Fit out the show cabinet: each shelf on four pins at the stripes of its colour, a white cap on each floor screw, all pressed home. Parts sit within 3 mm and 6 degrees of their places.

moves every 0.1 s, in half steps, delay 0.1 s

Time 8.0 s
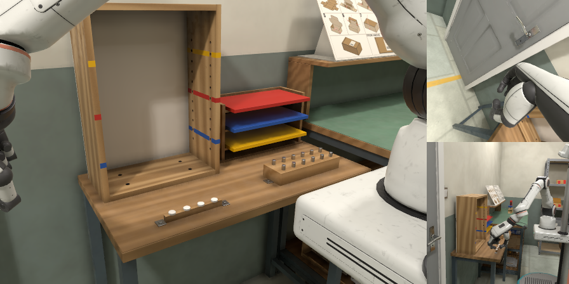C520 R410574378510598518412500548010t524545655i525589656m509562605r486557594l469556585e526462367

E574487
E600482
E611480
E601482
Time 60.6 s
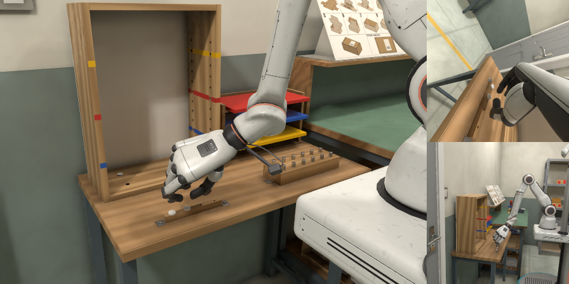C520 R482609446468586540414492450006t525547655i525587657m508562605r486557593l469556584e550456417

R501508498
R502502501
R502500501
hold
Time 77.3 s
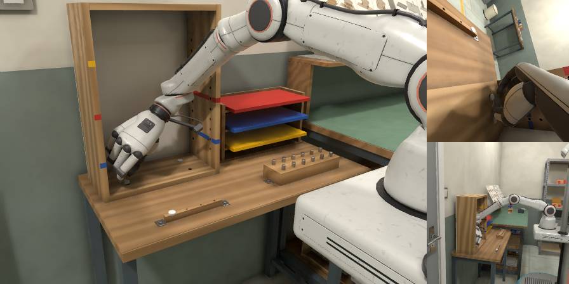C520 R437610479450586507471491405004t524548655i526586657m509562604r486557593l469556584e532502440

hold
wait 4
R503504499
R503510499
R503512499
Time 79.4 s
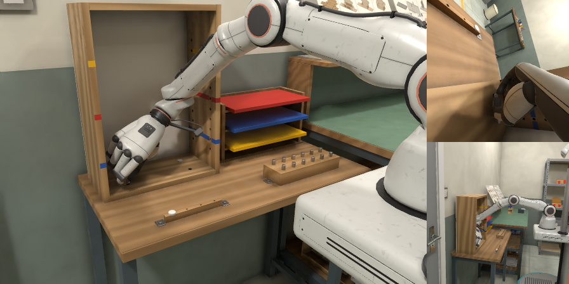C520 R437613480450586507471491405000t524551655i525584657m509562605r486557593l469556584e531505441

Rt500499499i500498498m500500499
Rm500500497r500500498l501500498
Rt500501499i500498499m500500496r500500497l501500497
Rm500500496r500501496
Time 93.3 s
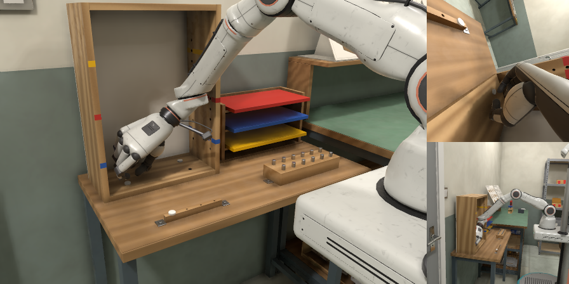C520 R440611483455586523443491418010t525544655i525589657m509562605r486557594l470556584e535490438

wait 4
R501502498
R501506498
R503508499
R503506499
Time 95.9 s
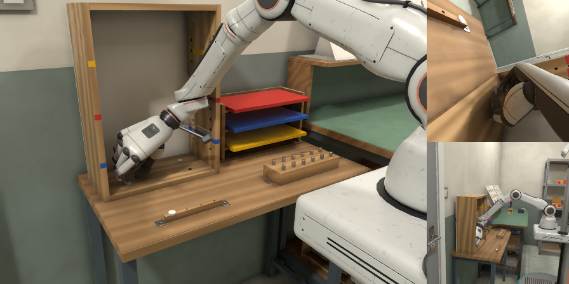C520 R440613483454586522443490419009t525545655i525588658m509562605r486557594l470556584e535492438

R503486497t499502500i500498500
R507474494503502499500i501497498
R512464488504506500500t500502500i501497497
R527468468502512501500
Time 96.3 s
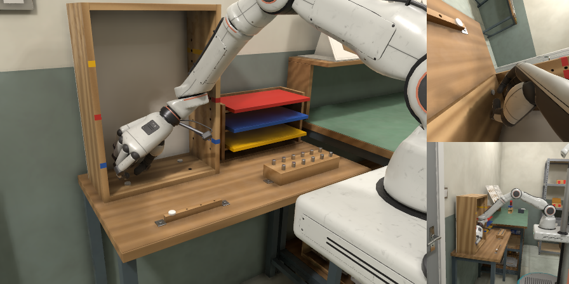C520 R440609483454586524442491419007t524546655i525588658m509562605r486557594l470556584e536489437

R547476446502516501500i500499499
R559486429500518500500
R565492419498518499500
R565498415498516499500
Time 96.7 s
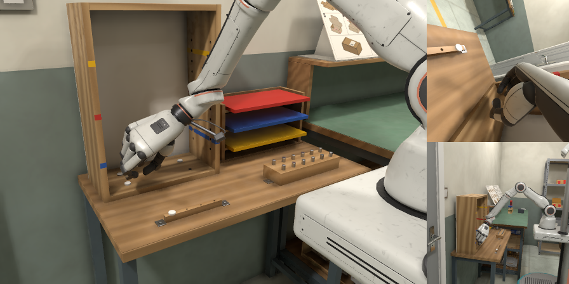C520 R450605471457585530432491427006t525547655i525587657m509562605r486557594l470556584e540474430

R565498415497516501500
R563500414496516500500
R561502418496516498500
R556506424499516497500
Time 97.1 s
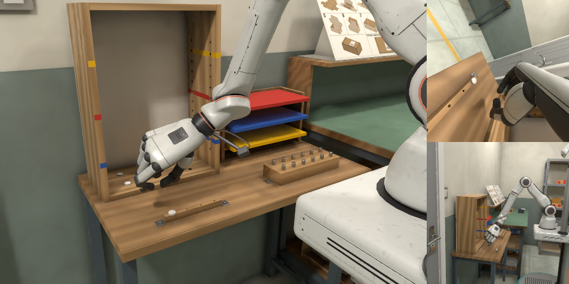C520 R464605453461586534423490437006t525547655i525587657m509562605r486557594l470556584e545462421

R550510430499518497500
R534514451499516497500
R519516476501512498500
R510516491
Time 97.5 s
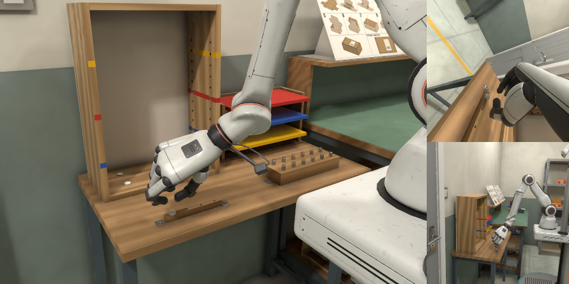C520 R473607441467586538416491447006t525547655i525587657m509562605r486557594l470556584e547456414

R503512497
R500506500
R500502500
hold
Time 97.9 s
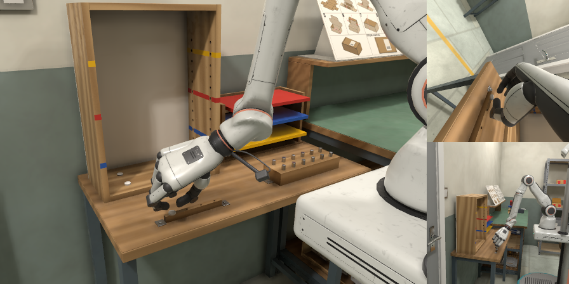C520 R474610440468586539415491448006t525547655i525587657m509562605r486557594l470556584e545458414

hold
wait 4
R501508503
R501516503500502500500
R499516502
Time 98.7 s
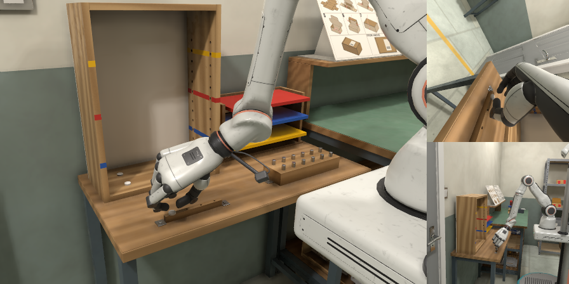C520 R474612440468586539415491449006t525547655i525587657m509562605r486557594l470556584e544458415

R500512500
R503508499
R503506499
hold
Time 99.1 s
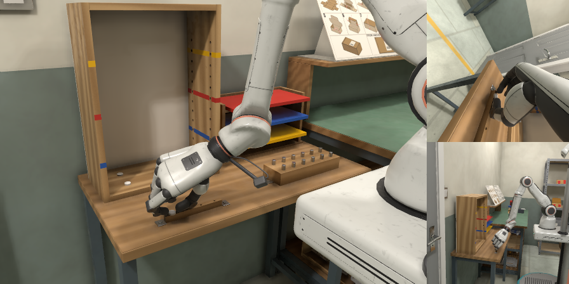C520 R473614441468586539414491449006t524547654i525587657m509562605r486557594l470556584e542461416

R503502499
hold
hold
R503498499
Rt501499502
R503498499
hold
Rt501499501
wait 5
R503498499
hold
Rt501499500
hold
Rt501499500
hold
R503498499
hold
hold
hold
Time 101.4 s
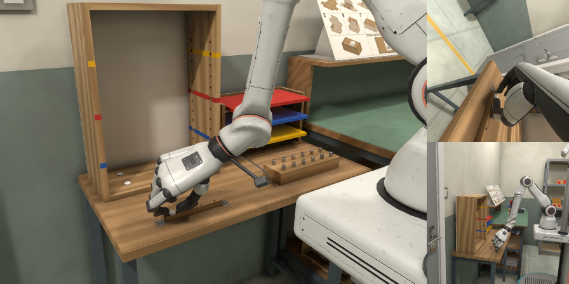C520 R474614440468586539414491449006t525547655i525587657m509562605r486557594l470556584e543460416

Rt499505500i500495500
hold
Rt499505500i500495500
Rt500503500i501495500
Rt500499499i500499499
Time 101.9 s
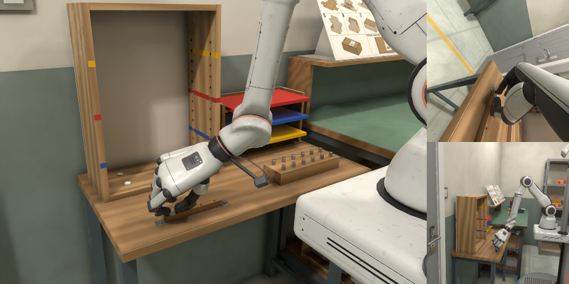C520 R474614440468586539414491449000t524551655i525583657m509562605r486557594l470556584e543460416

Ri500498499m500500498r500500498l500500498
Ri500499498m500500497r500501497l500500497
Rt500502499i500497499m500500496r500501497l500501497
Rm500500497r500501497
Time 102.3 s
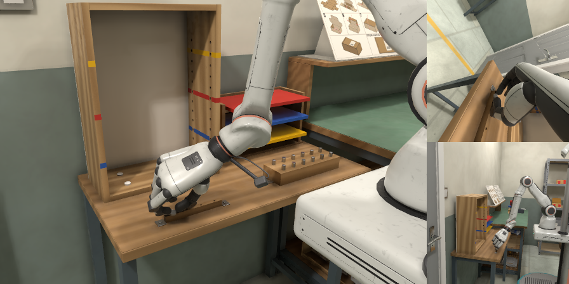C520 R474614440468586539414491449001t524550654i526581656m509562603r486557591l470556582e543460416

hold
Rm500500499l501500499
Rm500500499
hold
R503496499
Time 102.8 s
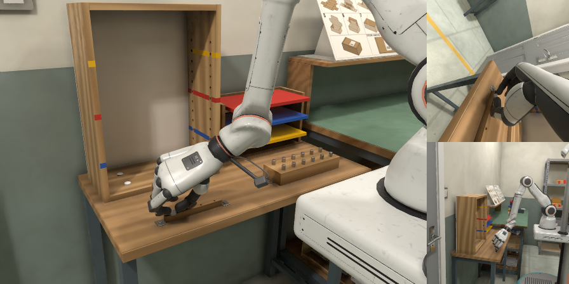C520 R474614440468586539414491449000t524550654i526581657m509562600r486558589l470556580e543460416

hold
R503496499
R502496501
hold
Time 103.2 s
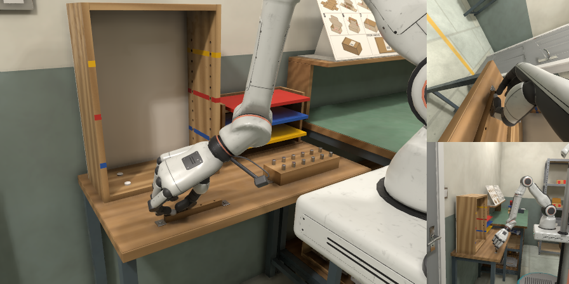C520 R474613440468586539414491449000t524550654i526581657m509562600r486558589l470556580e543460416

R502496501
hold
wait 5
R501496498
hold
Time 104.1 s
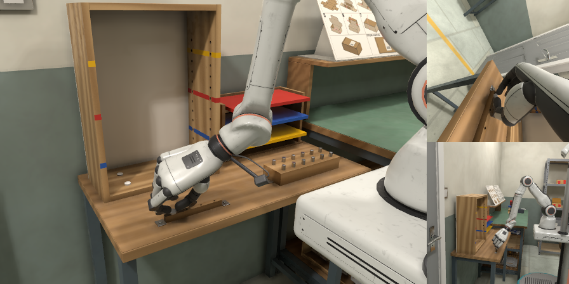C520 R474613440468586539414491449000t524550654i526581657m509562600r486558589l470556580e543460416

R503492499
R502488501500502500500
R501476503498506499500
R501468509498510499500
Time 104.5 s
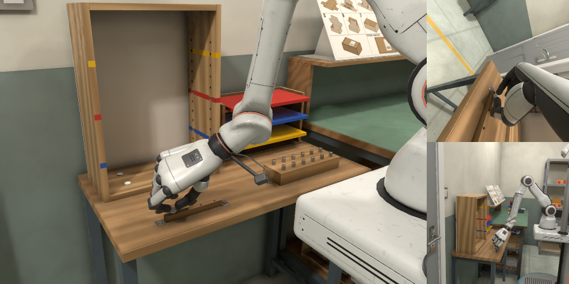C520 R474612440468586539414491450000t524550654i526581657m509562600r486558589l470556580e544459415

R502466531496518498500
R504474556494528499500
R506482583496534500500
R508490597498536499500
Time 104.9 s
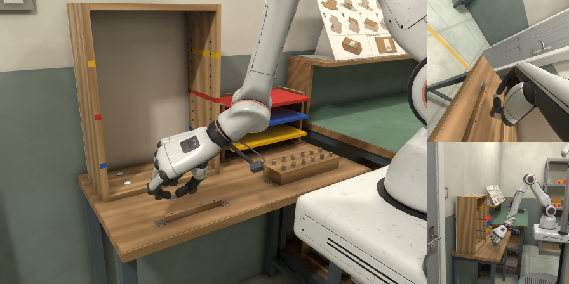C520 R474606447474588540408490462000t524550654i526581657m509562600r486558589l470556580e548455412

R510492604498536499500
R512494605498534499500
R513496606498534499500
R515496607498534499500
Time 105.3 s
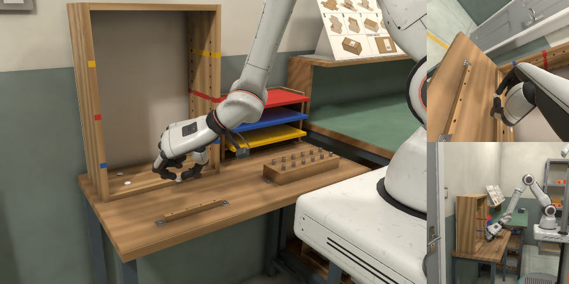C520 R477604469486589542401490488000t524550654i526581657m509562600r486558589l470556580e550456416

R514498604498534499500
R515500607498534499500
R515506596497532501500
R515510582496530500500
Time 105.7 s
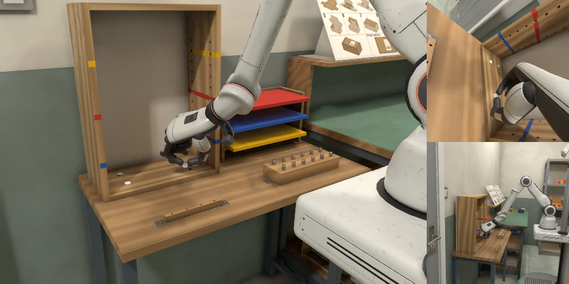C520 R480605493497591541401491514000t524550654i526581657m509562600r486558589l470556580e550461423

R510514557494526499500
R504516530494518499500
R502516512498510499500
R501512503
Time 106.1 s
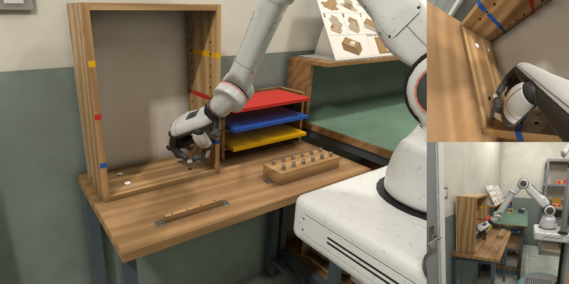C520 R482608505504594535406492533000t524550654i526581657m509562600r486558589l470556580e549465428

R503506499
R503502499
hold
R501500498
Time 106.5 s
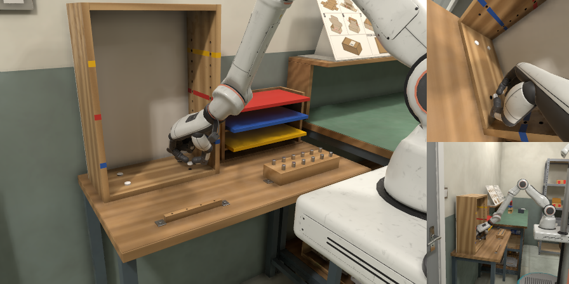C520 R483610506505593535406492534000t524550654i526581657m509562600r486558589l470556580e548467429

hold
hold
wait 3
R502504501
R501510503
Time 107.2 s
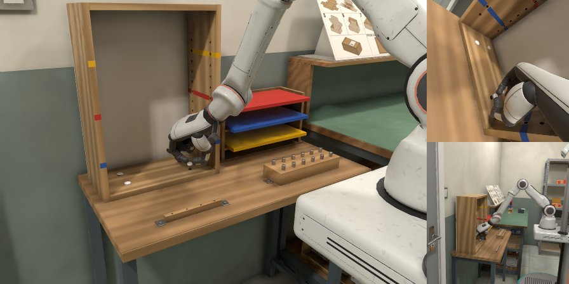C520 R482610506505593536406492534000t524550654i526581657m509562600r486558589l470556580e547467429

R502510501
R500506500
R501506498
R501506498
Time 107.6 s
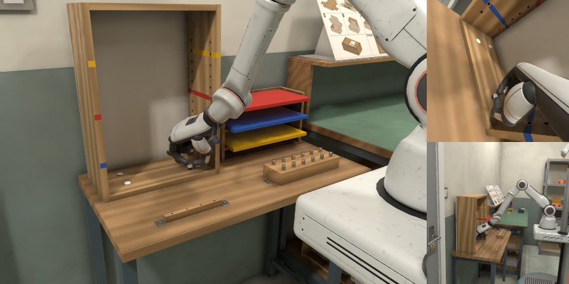C520 R482612506505593536406492534000t524550654i526581657m509562600r486558589l470556580e547468430

hold
R502500501
R502500501
hold
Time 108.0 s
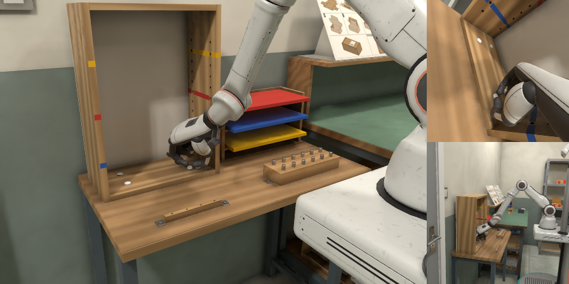C520 R482614506505593536406492534000t524550654i526581657m509562600r486558589l470556580e546469430

hold
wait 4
Rt500501500i500499499
Rt501500500i500499500
Rt500499500i500501500
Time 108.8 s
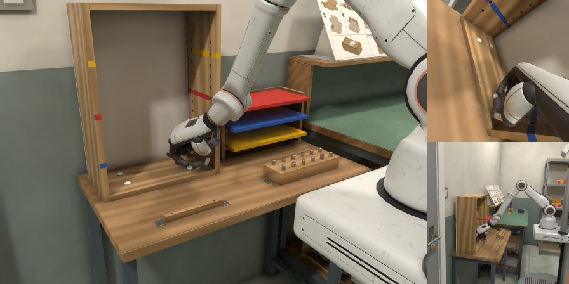C520 R482614506505593536406492534000t524550654i526581657m509562600r486558589l470556580e546469431

Rt500498500i500502500
Rt500497500i500503500
Rt500494500i499507500m500500502r500500502l500500502
Rt500496500m500500503r500500503
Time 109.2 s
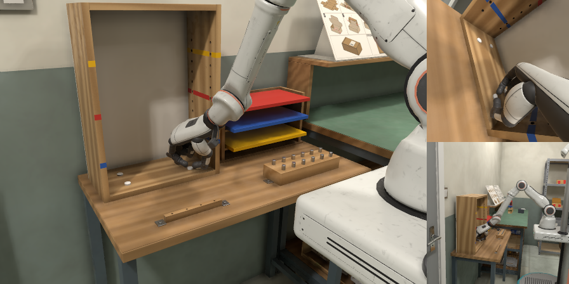C520 R482614506505593536406492534004t524547655i526584657m509562600r486558589l470556580e546469431

Rt500498500l500500503
Rm500500503r500499502
Rm499500503r500499502l500499502
R501496498
R501490498
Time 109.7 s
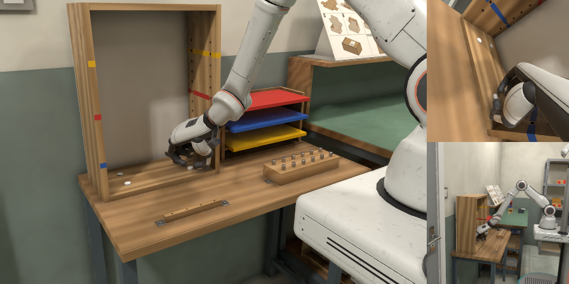C520 R482614506505593536406492534010t524544655i525589657m509562605r486557593l470556584e546469431

R503486497504500502500
R509488493510500498500
R517494490515500496500
R520496489519498495500
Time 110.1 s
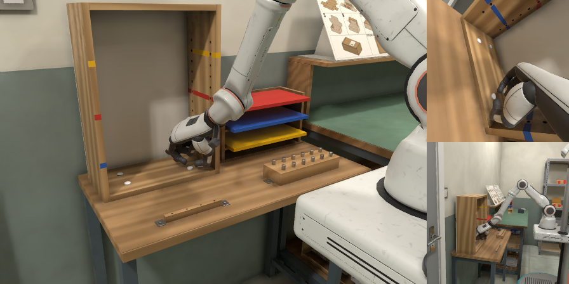C520 R483612505506591540406491534010t524544655i525589657m508562605r486557593l469555585e547468429

R517500490518498494500
R511504494511500496500
R505506498
R503506499
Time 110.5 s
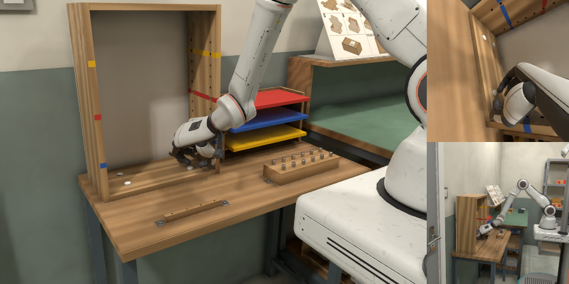C520 R487612505508587549406491532010t524544655i525589657m508562605r486557593l469555585e546467427

R503506499501500498500
R503508497
R506512496
R506516496
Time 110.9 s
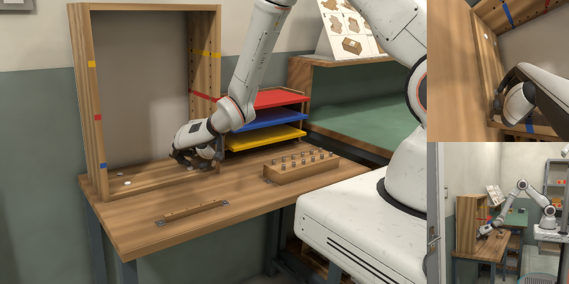C520 R487613505509586550406491532010t524544655i525589656m508562605r486557593l469555585e545468428

R509520495
R509522493
R509522493
R510522491
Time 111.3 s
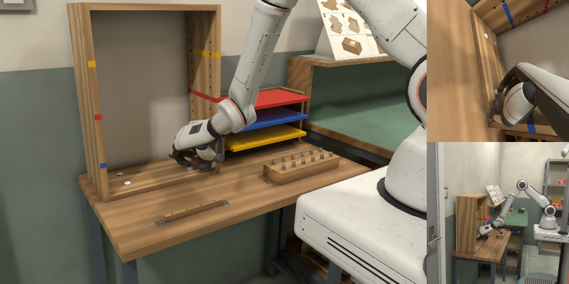C520 R486614505508586551406490532010t524544655i525589655m508562605r486557593l469555585e545469429

hold
Ri500499503
hold
R507516494499500497500
R503506497500500500500
R503500499
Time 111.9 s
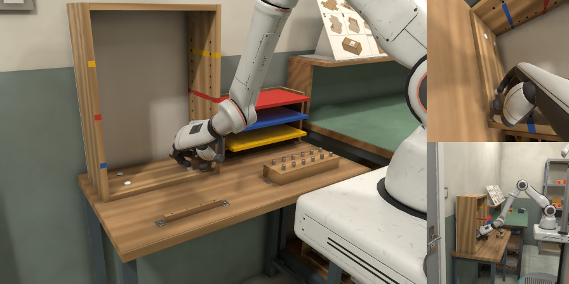C520 R486613505507586551406489532009t524544655i525589656m508562605r486557593l469555585e545469429

Ri499500502
R503500499
hold
R503496499
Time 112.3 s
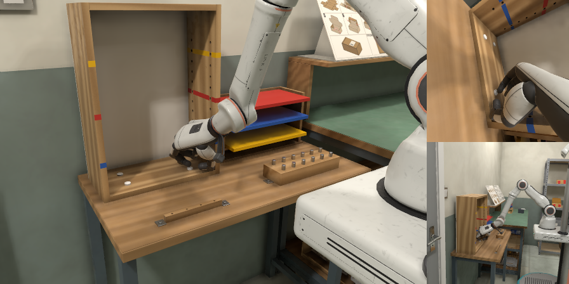C520 R486613505507586551406489532009t524544655i525588657m508562605r486557593l469555585e545468428

R503490499
R503478497502498501500i500498499
R505464493504496502500t500504499i501493497m500500499r499500499l501500499
R512458477508492501500t500502500i501496498m500500501r499500500l501500500
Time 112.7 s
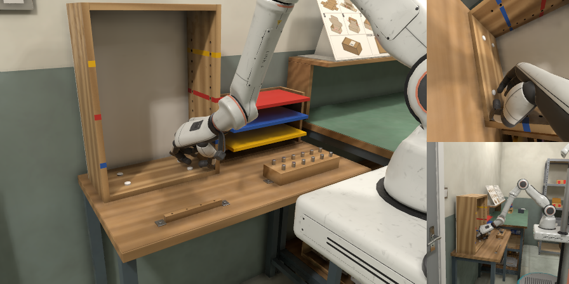C520 R487610504507585551406489531009t524545655i525588658m508561605r486557593l470555585e546467427

R527462448511486500500t501502499i501496498m500501500
R547470435512484498500t501507497i501492496m500501497r500501497l500501497
R570476439510486498500t500499500i499500500m500501501r500500501l500500501
R587484459507490499500t500503499i500497499m500500499r500500499l500500499
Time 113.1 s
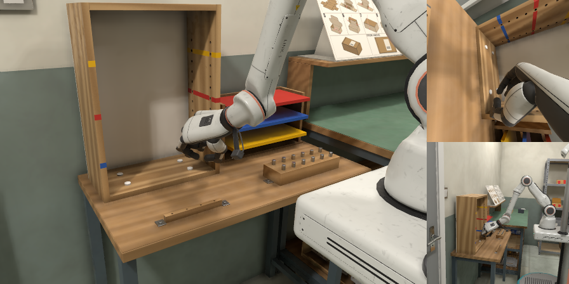C520 R492603496502581558403487522003t525548653i526583655m509562604r486557593l470556584e551459421

R597490483504494500500t500498502i500504502m499500503r500500502l500500502
R603492503504496502500
R604492516504500502500
R602492522504502500500
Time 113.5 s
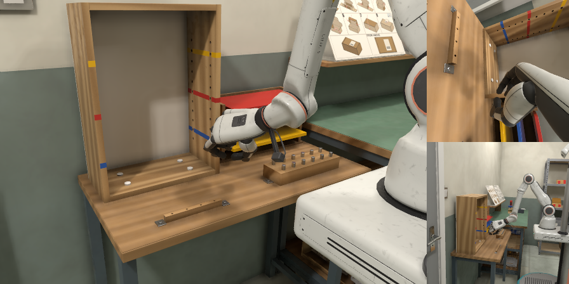C520 R514599492498578563402485515003t525549654i526584656m508562605r486557593l469556585e562454421

R599494523504502500500
R600494526504502502500
R599494527504502502500
R599494527504504500500
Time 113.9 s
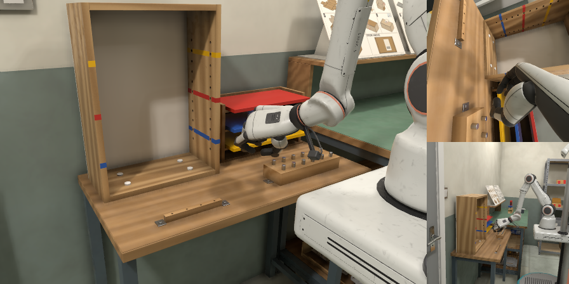C520 R533598496497576565403484515003t525549654i526584656m508562606r486557594l469556585e575453425

R599496527504504500500
R597496527504504502500
R600498526506504502500
R597500522506504502500
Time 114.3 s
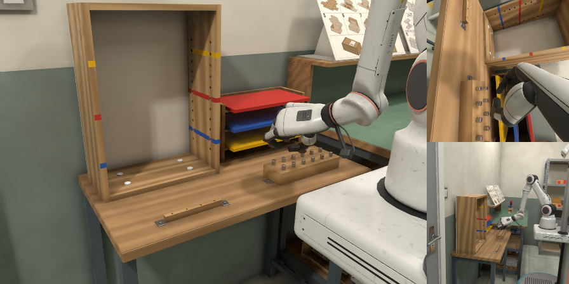C520 R557596503497573568403481516003t525549654i526584656m508562606r486557594l469556585e589454428

R589504521506502502500
R574512516504500502500
R554522510503500503500
R531522504501500503500
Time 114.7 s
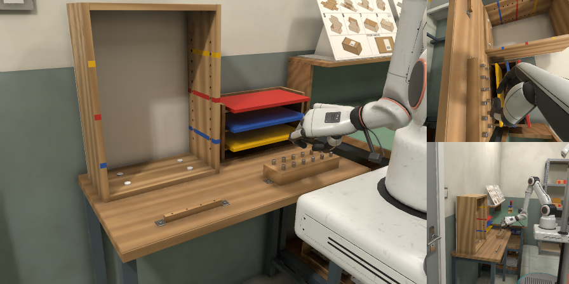C520 R575598507495570571404478515003t525549654i526584656m508562606r486557594l469556585e603458431

R513518501
R502510501
R498506499
R498502499500500500500
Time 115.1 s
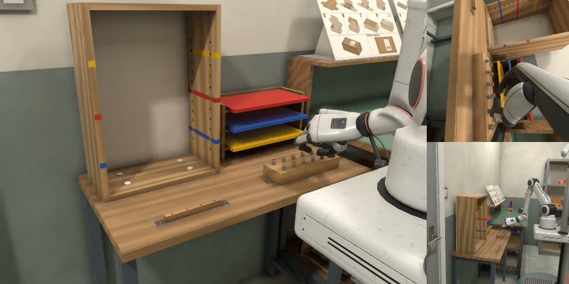C520 R578602508495570571404477515003t525549654i526584656m508562606r486557594l469556585e607462435

hold
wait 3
R499498497
R497498497
R496500498
